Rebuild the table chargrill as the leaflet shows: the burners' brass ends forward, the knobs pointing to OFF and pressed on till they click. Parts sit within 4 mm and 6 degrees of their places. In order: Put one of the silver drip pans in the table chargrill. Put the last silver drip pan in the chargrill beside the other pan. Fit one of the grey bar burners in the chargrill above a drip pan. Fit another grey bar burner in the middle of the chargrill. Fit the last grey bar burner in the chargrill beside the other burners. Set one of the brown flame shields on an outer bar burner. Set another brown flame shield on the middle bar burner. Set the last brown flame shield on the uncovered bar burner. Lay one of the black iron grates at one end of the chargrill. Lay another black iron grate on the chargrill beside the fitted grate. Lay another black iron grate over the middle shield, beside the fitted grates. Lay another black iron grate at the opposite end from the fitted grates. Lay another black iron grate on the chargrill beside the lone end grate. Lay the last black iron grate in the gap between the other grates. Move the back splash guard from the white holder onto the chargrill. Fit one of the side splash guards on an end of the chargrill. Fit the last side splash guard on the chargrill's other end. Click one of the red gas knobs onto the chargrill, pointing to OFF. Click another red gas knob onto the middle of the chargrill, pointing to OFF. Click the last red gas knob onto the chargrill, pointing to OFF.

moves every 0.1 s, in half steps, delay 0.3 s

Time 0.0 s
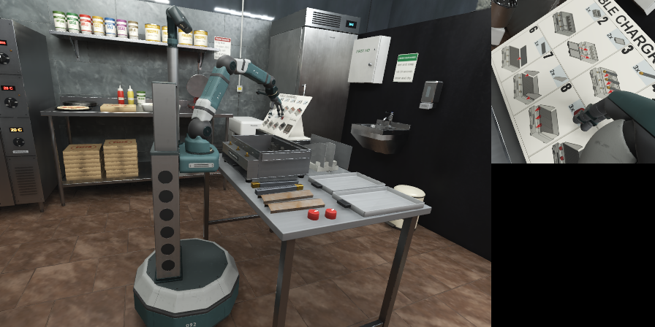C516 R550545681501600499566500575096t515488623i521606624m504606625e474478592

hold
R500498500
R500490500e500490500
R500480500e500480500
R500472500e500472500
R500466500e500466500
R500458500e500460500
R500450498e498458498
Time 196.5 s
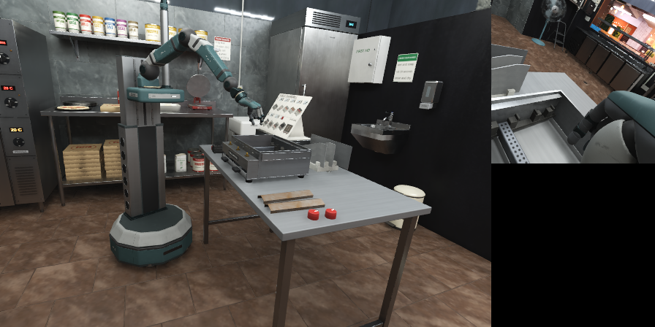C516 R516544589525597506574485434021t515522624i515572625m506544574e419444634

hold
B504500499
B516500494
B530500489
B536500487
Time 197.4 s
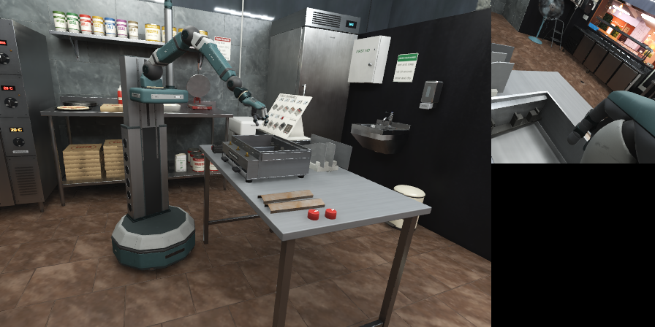C516 R522544574524597505573485433021t515522624i515572625m506544574e425443625

hold
hold
hold
hold
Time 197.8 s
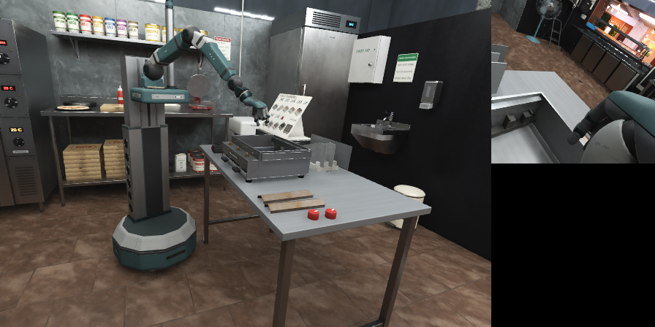C516 R522543573524597504572485432021t515522624i515572625m506544574e427443621

hold
hold
R506500521498496500500
R511500547498490502500
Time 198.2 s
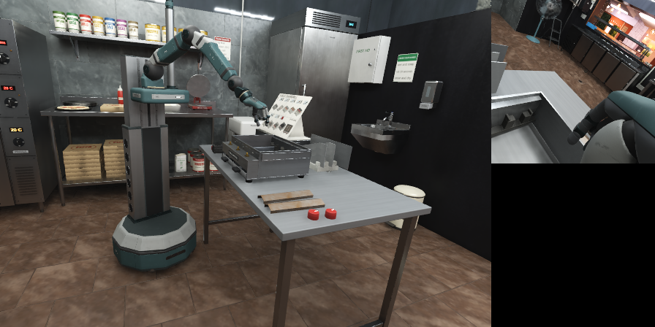C516 R522543572524597504572485432021t515522624i515572625m506544574e427443621

R518500570496484504500
R525500585494480503500
R528498596494478501500
R527500602494476503500
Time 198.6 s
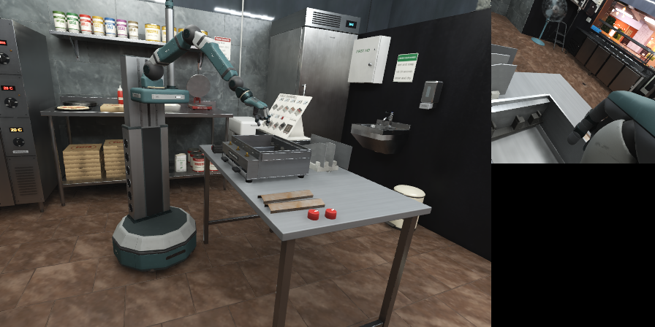C516 R524544579523597505576485436021t515522624i515572625m506544574e427442623

R529500606494476503500
R529500606494476501500
R529500606494476501500
R529500604494476501500
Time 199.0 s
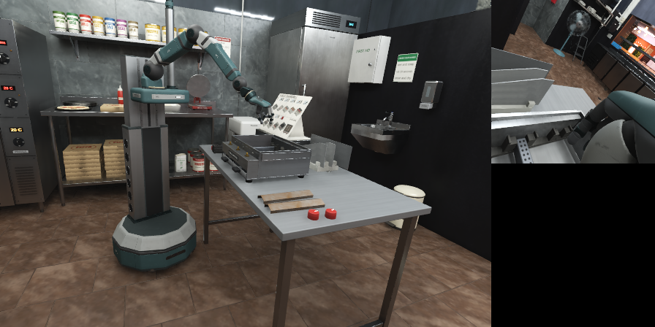C516 R529544599521598503586484451021t515522624i515572625m506544574e430440631

R529500606494476501500
R529502606494476501500
R521508607494476501500
R511516606494476501500
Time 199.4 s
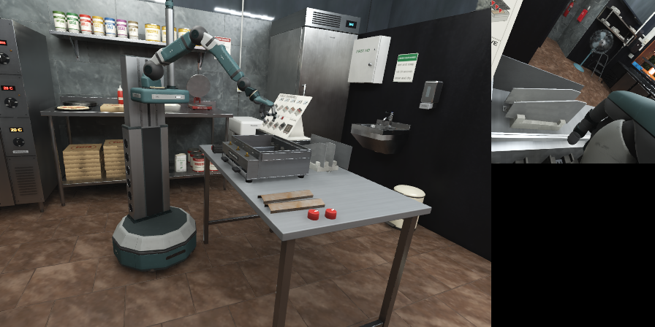C516 R535544621519598502593482468021t515522624i515572625m506544574e432439640

R497528602494476501500
R485538599494478499500
R477546596494478499500
R474548594494478499500
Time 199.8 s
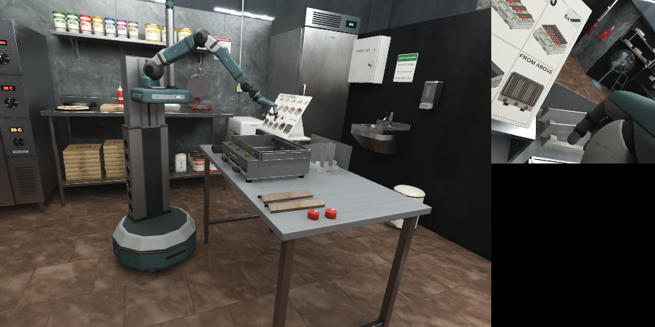C516 R538546643518598500597482486021t515522624i515572625m506544574e435441649

R472548593494478499500
R470550591494478501500
R470548591494478499500
R470550591494478499500
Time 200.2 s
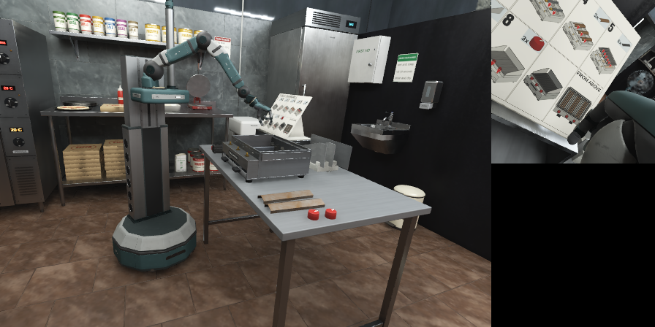C516 R533556663518598498598482504021t515522624i515572625m506544574e437443658

R472550591494478499500
R472548591494478499500
R470548591496478500500
R470550589496478498500
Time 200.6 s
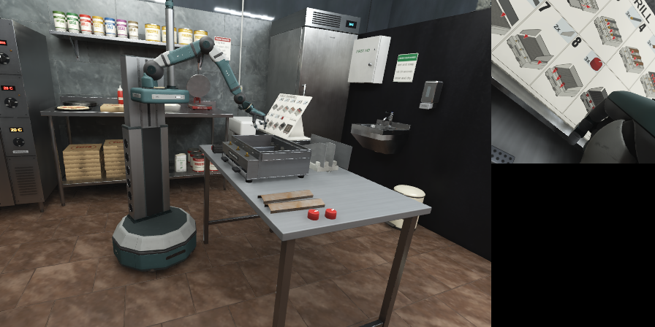C516 R527567682519598496596482521021t515522624i515572625m506544574e439448667

R475550578496480498500
R479550562496484500500
R488546539
R494538517500496500500
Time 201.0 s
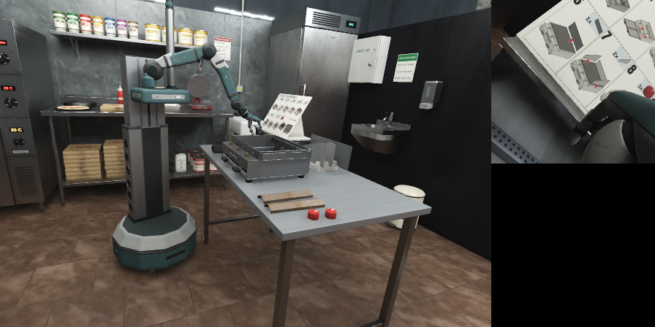C516 R521578700521598495591482537021t515522624i515572625m506544574e441455677

R497522506
hold
hold
hold
